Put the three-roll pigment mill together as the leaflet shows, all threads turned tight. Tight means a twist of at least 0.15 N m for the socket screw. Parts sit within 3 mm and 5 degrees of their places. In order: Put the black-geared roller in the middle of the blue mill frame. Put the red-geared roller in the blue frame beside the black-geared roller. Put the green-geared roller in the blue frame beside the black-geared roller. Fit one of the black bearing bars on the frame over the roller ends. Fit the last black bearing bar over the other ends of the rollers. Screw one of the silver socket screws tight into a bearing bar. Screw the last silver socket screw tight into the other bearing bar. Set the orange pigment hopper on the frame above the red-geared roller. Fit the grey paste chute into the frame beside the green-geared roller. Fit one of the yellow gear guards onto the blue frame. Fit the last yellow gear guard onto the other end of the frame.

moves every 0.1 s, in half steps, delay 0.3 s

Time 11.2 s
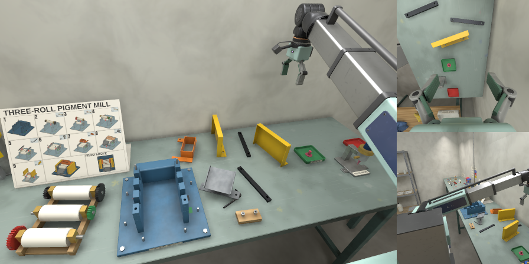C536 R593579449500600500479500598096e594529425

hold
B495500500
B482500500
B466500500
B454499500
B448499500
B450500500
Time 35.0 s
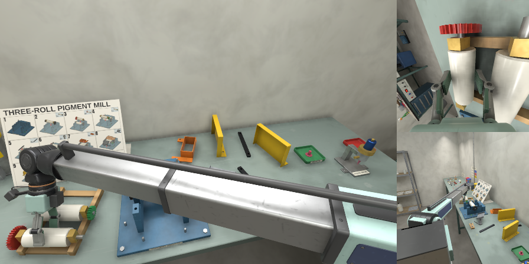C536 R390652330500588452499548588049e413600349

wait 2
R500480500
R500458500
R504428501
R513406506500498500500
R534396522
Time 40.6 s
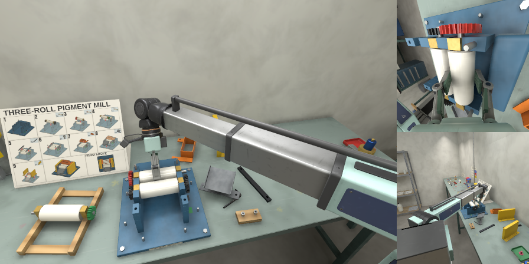C536 R464638376510588454481547586049e478586387

hold
hold
R501500499500500500510
R501500499500500500504
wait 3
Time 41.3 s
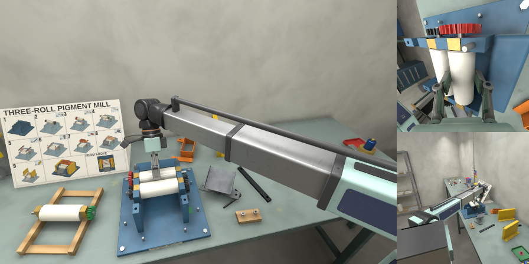C536 R464638376510588454481547586052e478586387

hold
R498484509
R497466516
R496444520
R495432517
R488428508504500501500
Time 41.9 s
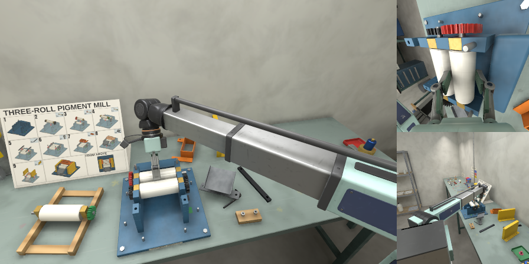C536 R464637376510588454481547586053e478584388

R477430493509502502500
R455438476517504505500
R434452460527506505500
R409472446537508506500
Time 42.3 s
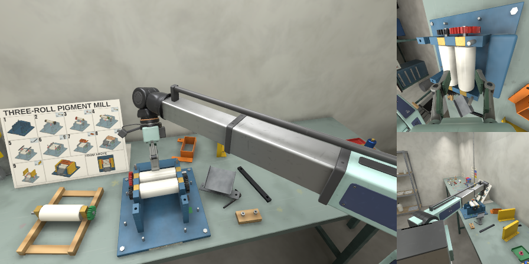C536 R463626379510589455481546587053e476574389

R394490438544508507500
R385506433546508509500
R384518432549508508503
R384526432549510508500
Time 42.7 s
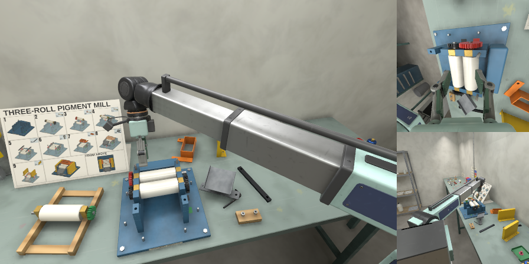C536 R451619372506595469483531593053e467565373

R384532432547510507500
R385536433547510507500
R387538435549510506500
R388540433549510506500
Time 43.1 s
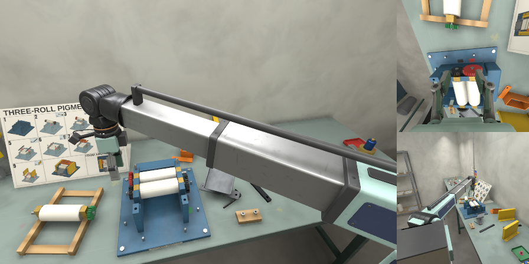C536 R432621361501600496487504599056e452566350

R388540433547510504500
R390538434547508504500
R393538437546508503500
R406538446540508500500
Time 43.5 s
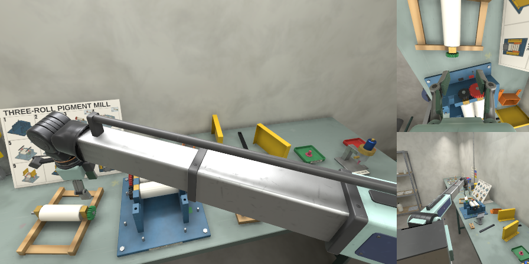C536 R413628350499597523493477597056e436574327

R424534459531506501500
R451536480521504500500
R473534497513502501500
R489524506
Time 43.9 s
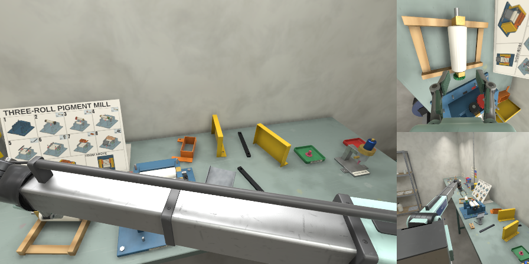C536 R396634340500589546498454589056e420584308

hold
hold
hold
hold
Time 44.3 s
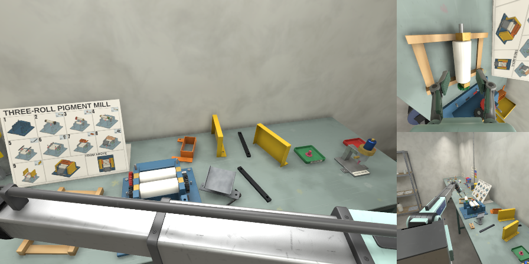C536 R391639339500585553499447585056e416589305

R502514507
R502526515
R503540524
R503544527
R502544525
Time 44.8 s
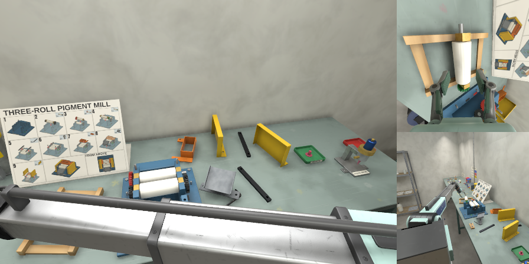C536 R392640340500585553499447585056e416591306

R501540523500502500500
R500536521
R500530518
R501520514
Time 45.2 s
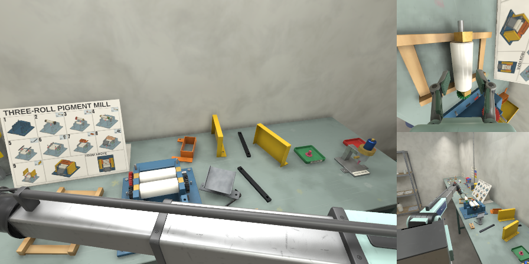C536 R392647344500585553500447585056e416597310

hold
hold
hold
R500500500500500500483
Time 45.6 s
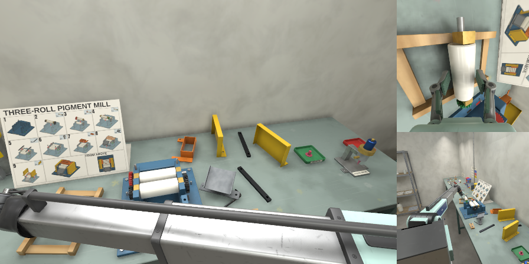C536 R392652347501585553500447585056e416601313

hold
hold
hold
hold
hold
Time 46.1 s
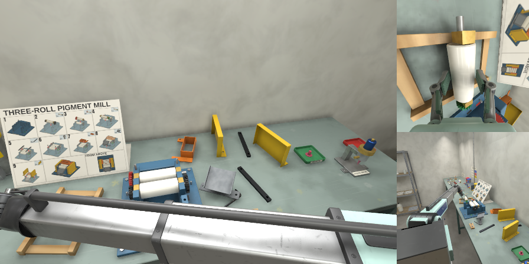C536 R392652347501585553500447585051e416601313

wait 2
R500480500
R500458500
R507426501
R520402499501498501500
R544388499501496501500
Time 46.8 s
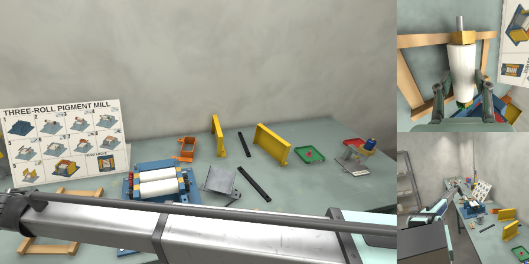C536 R392652347501585553500447585049e416600313

R571390499501494501500
R598396501501492501500
R616412502500490500500
R628426501500490500500
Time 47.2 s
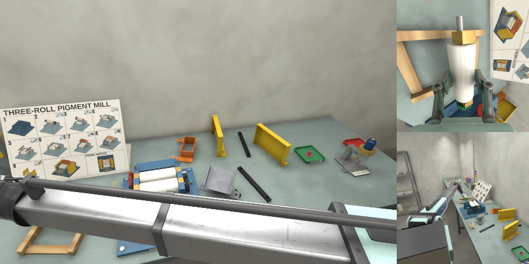C536 R396637348500585553499447585049e422585313

R632436502501490499500
R638444502501490499500
R639452503501490499500
R642460503500490500500
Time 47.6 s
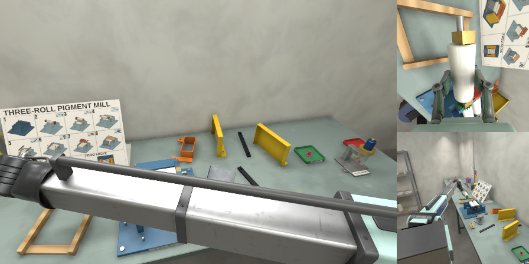C536 R414624348497585552495448585049e444574313

R645470503501490501500
R645486503501490501500
R645504503500490500500
R633522500500490500500
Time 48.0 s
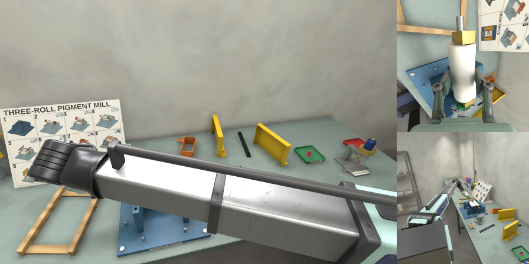C536 R437617349494585552489448585049e469569313

R619536501501490499500
R592540502
R564534500501496499500
R535518499500498500500
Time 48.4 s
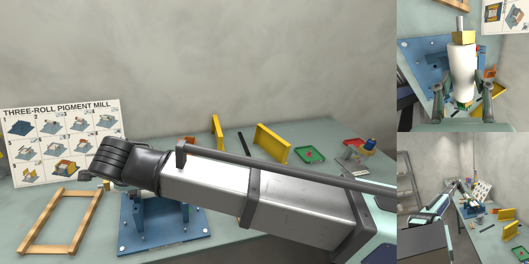C536 R461618349490585552485448584049e493571313

hold
hold
hold
hold
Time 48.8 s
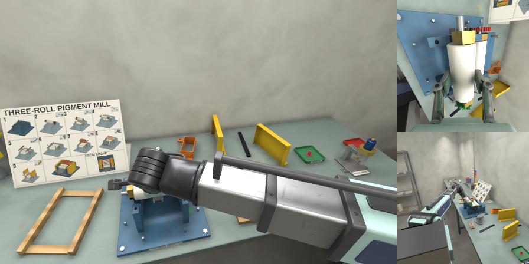C536 R471624350489585551482447583049e501576313

R503496497
R505500497
R507504498
R506508500
R504508498
R501508499
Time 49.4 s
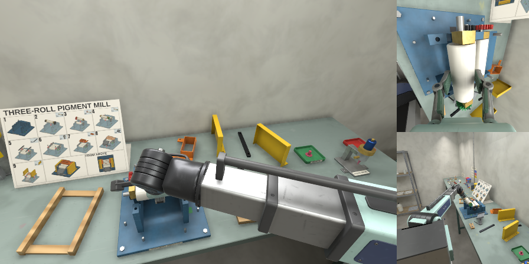C536 R472625349489585551482448583049e502576312

R500508497
R501510499
R501510499
R501510499
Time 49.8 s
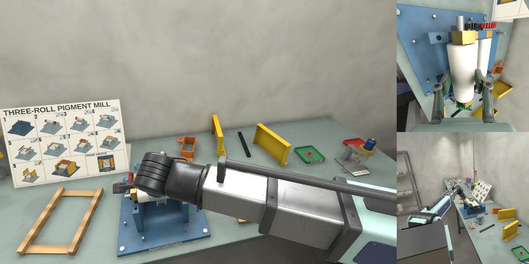C536 R472627349489585551482448583049e502578312

R501510499
R501510499
R501510499
R501508499
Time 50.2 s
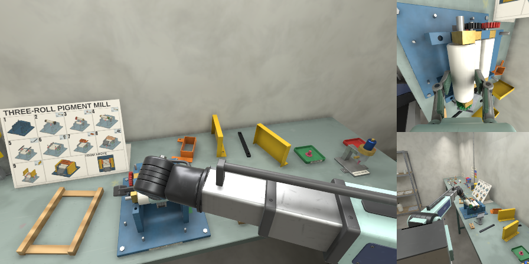C536 R472630349489585551482448583049e502581312

R501508499
R501508499
R501510499
R501510499
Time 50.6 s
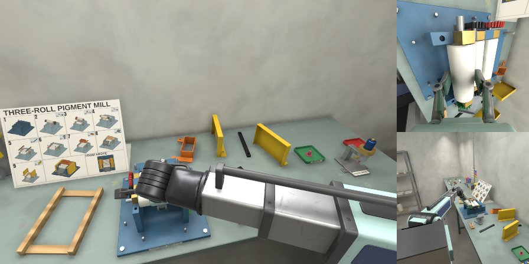C536 R472632349489585551482448583049e502583312

R501510499
R501510499
R501508499
R501508499
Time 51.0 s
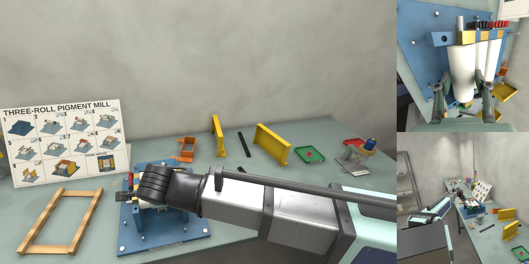C536 R472635349489585551482448583049e502585312

R501508499
R501510499
R501508499
hold
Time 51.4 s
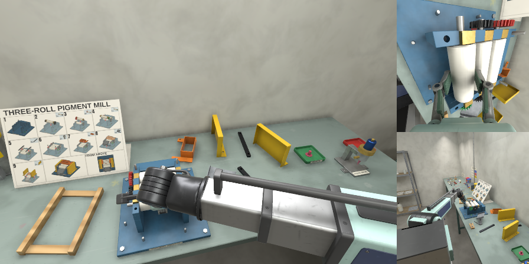C536 R472637349489585551482448583049e502587312

hold
R501496499500500500500
hold
hold
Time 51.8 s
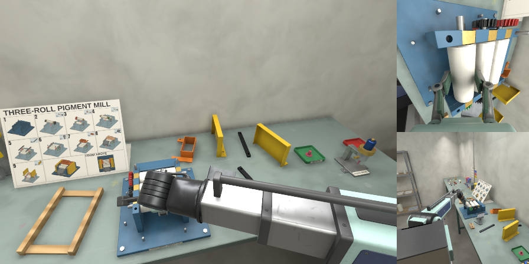C536 R472638349489585552482447583049e502588312

hold
hold
hold
R500500500500500500510
R500500500500500500504
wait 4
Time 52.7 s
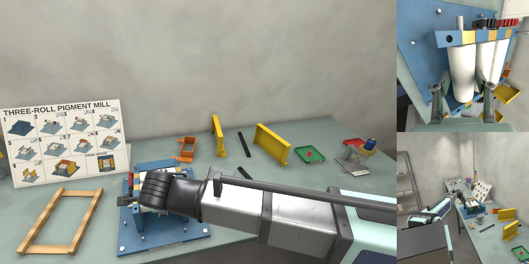C536 R472638349489585552482447583054e502588312

R501482490
R503464481
R504440477
R504428480
R503428487
R501440493
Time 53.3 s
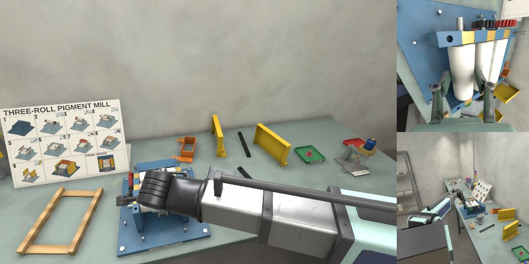C536 R472635348489585552482447583054e502584310

R500462497
R500480500
hold
hold
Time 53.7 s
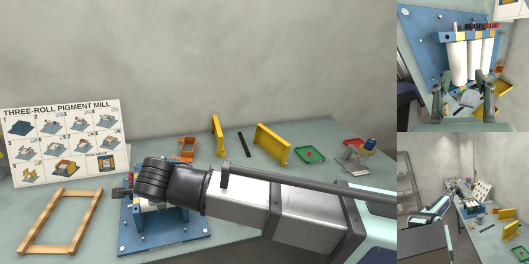C536 R473624345489585552482447583054e503575309

hold
B499500500
B490500500
B475500500
B461499500
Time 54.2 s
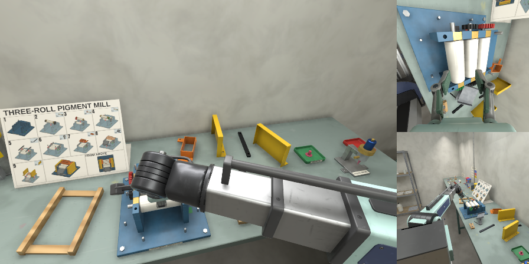C536 R473622345489585552482447583054e503574309

B454499501
B457500501
B469500500
B486500500
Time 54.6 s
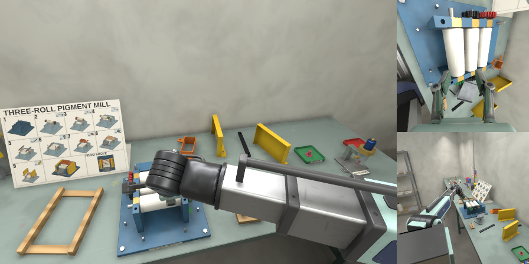C536 R484622348490585552482447583054e517574312

R494504500500500500500
hold
hold
hold
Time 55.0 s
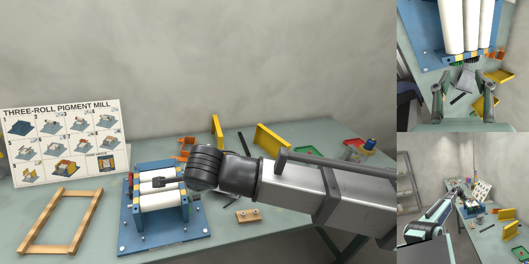C536 R495622350489585552482447583054e525574314

hold
R519502509496512499500
R544506520490524499500
R576510535482544500500
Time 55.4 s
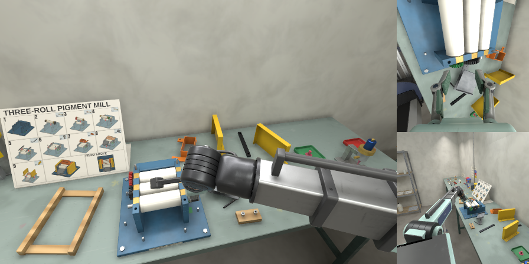C536 R494623350489585552482447583054e525574313

R600512547476558500500
R619514555470570500500
R628514561468576503487
R633516562469578507500
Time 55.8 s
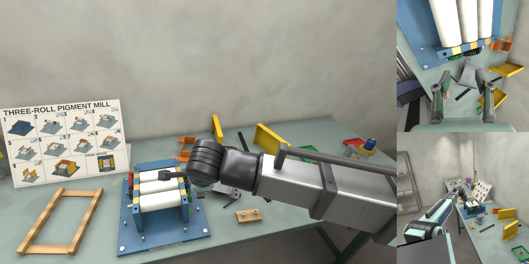C536 R504624355499589546499454589054e529574320

R631520560469578510500
R630532559472576513500
R624544559473574516500
R617560556477572517500
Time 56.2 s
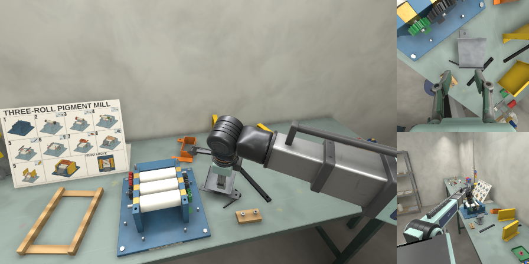C536 R526627365511596526540472587040e541573338

R609572552480568520500
R598582547484560518500
R585584540488550516500
R563574532492538512500
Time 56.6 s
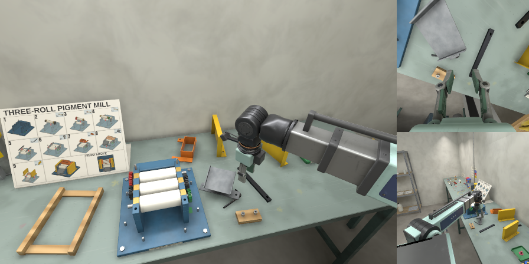C536 R546636374509599507574489566041e560578354

R544558520495526509500
R525534511498516506500
hold
hold
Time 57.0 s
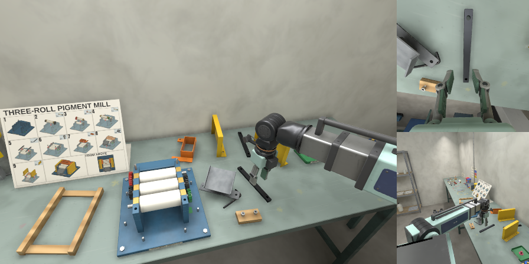C536 R558648380501600500589499546041e573589361

hold
hold
R497520500501498499500
R496538502501496499500
R496550502
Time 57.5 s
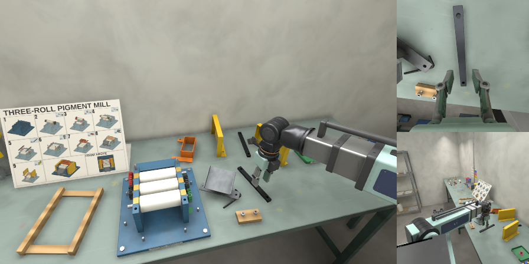C536 R559650381500600499590500543041e575590362

R497546503500496500500
R500532500
hold
hold
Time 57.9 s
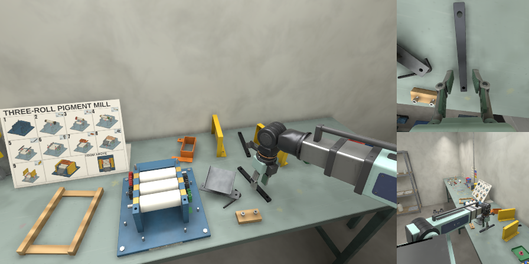C536 R559657381501600500590500544041e574596362

R500500500
R500500500500500500460
hold
hold
hold
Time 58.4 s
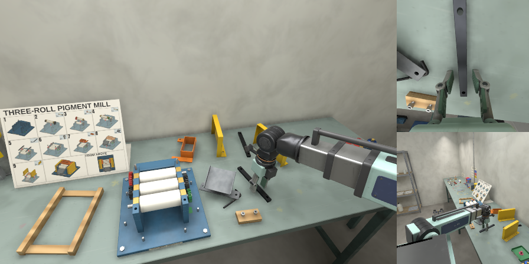C536 R559659381500600500589500545041e574597362

hold
hold
hold
hold
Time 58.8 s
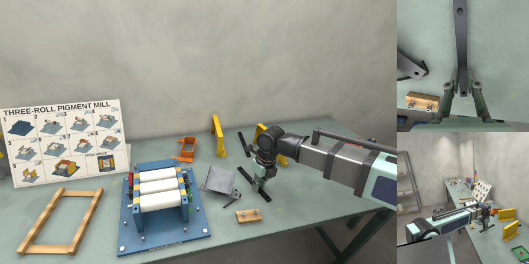C536 R559659381500600500589500545018e574597362

R500480500
R499458501
R493426499
R486402495500502500500
R464392489500504500500
R441394482500506500500
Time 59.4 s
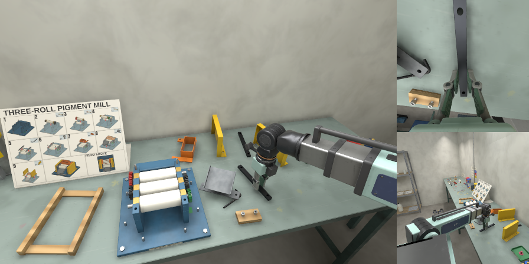C536 R558654381500600500589500545018e574593362

R418404475500508500500
R401414470500510500500
R390424467501510501500
R385432464501512501500
